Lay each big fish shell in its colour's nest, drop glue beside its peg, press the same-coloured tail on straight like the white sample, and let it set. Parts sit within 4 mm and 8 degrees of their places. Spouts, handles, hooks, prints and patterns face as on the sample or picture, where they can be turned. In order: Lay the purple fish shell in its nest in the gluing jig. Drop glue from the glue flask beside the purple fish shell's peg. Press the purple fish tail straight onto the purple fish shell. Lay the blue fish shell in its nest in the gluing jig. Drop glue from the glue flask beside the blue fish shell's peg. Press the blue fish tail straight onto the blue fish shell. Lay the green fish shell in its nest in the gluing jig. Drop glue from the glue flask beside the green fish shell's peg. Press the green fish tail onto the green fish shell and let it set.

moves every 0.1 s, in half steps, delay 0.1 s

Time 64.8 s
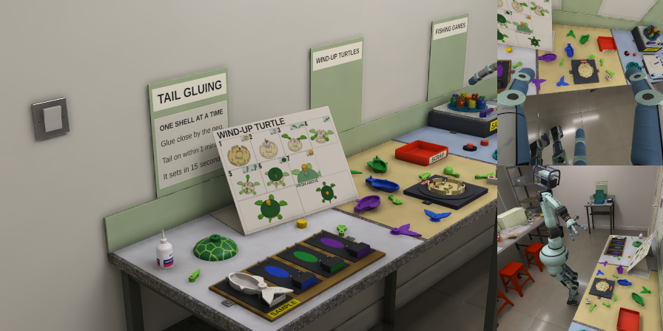C520 R658601670476573563597513522142t500418647i571541647m429541647e692532549

hold
B504500500
B515499500
B529497500
B542496500
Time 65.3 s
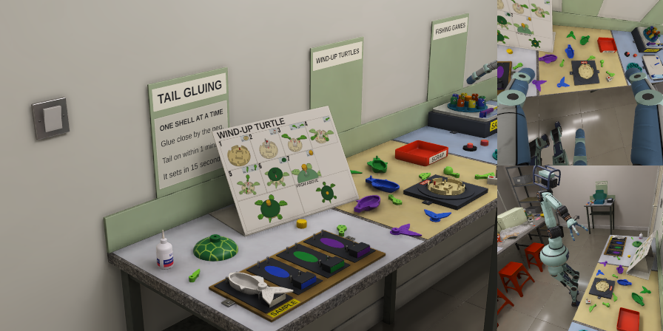C520 R654601673475573564597513522142t500418647i571541647m429541647e687532552

B552495500
B558495501
B560495501
B558495500
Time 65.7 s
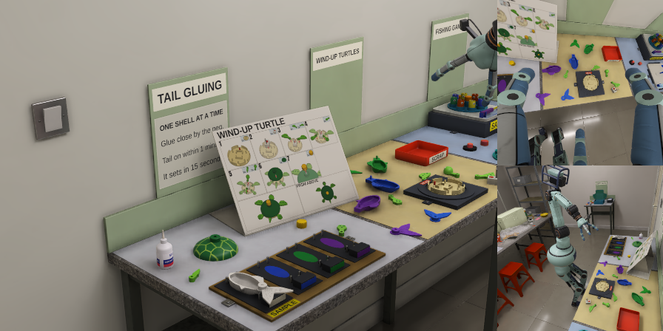C520 R632601687476573563597513522142t500418647i571541647m429541647e667532566

B552495500
B542496500
B530497500
B516499500
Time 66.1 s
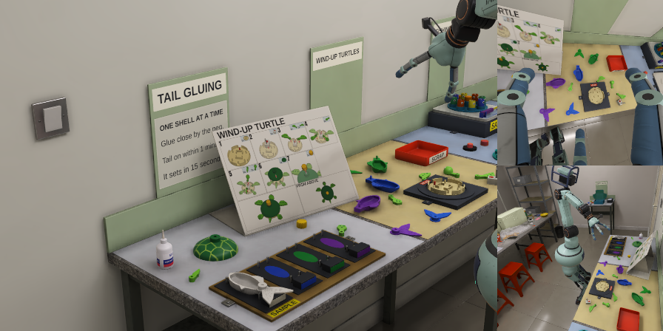C520 R616601699476574563597513522142t500418647i571541647m429541647e651532577

hold
hold
hold
hold
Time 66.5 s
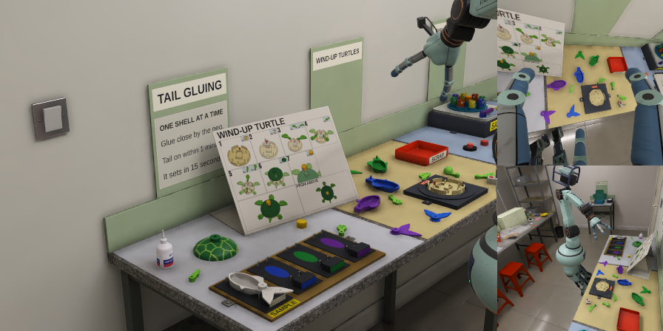C520 R616601698476573563597513522142t500418647i571541647m429541647e650532577

hold
hold
hold
R490498499502498501500t500505500i495497500m505497500
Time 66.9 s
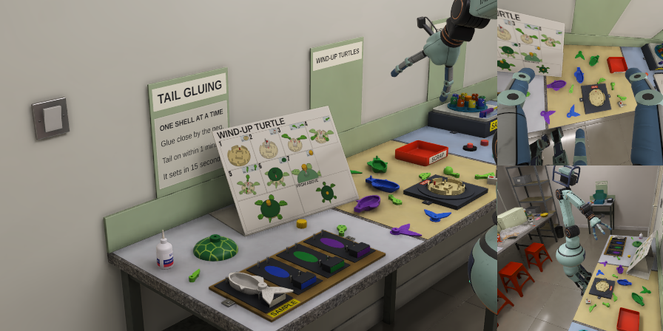C520 R615601698476573563597513522142t500418647i571541647m429541647e650532577

R476494498505494504500t500512500i490494500m510494500
R456490496508488509500t500511500i490494500m510494500
R436488492512484513500t500509499i491495499m509495499
R418492491517484517500t500506500i491495500m509495500
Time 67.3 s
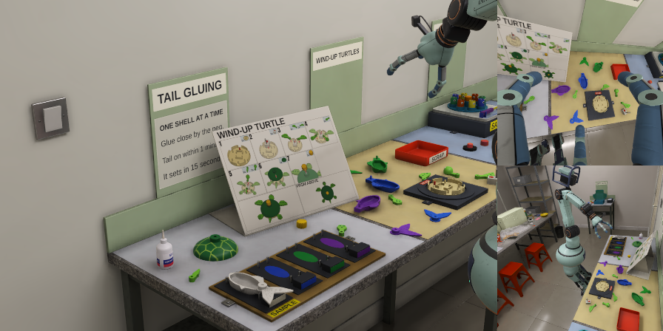C520 R606599698466568565594517530121t500431647i559534647m441534647e653532577

R407498492517484520500t500505500i490495500m510495500
R415516498513490516500t500506500i490494500m510494500
R430532506508498512500t500507500i490494500m510494500
R454542511502504507500t500508500i491495500m509495500
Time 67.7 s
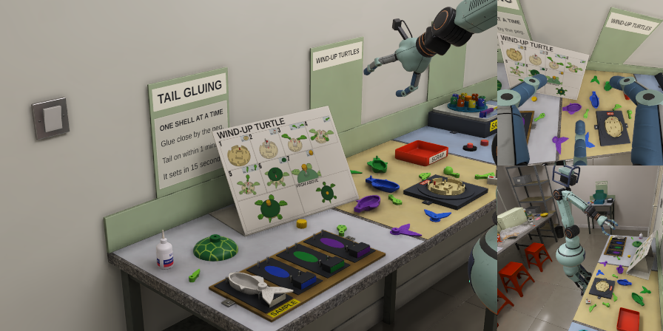C520 R588602698455557569589524538097t500439647i547527647m453527647e656530586

R474544515497506500500t500508500i496498500m504498500
R484544515497508497500t500508500i497498500m503498500
R486546517497510495500t500504500i499500500m501500500
R489566525493514489500t500505500i488493498m512493498
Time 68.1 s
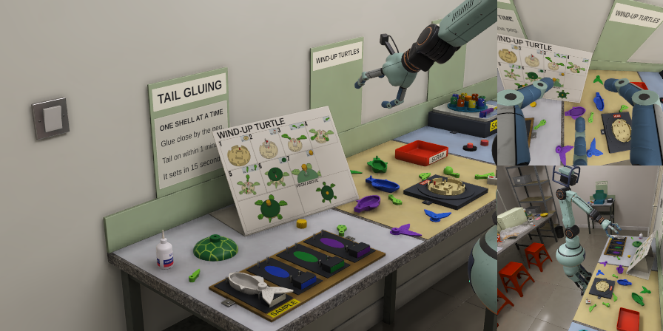C520 R584612702460559570592524532084t500448647i542525647m458525647e651528597

R494586532490520484500i499499500m501499500
R499596536490522481500t500511499i489493498m511493498
R504600535488522480500t500502500i505503501m495503501
R507598532490522478500t500499500
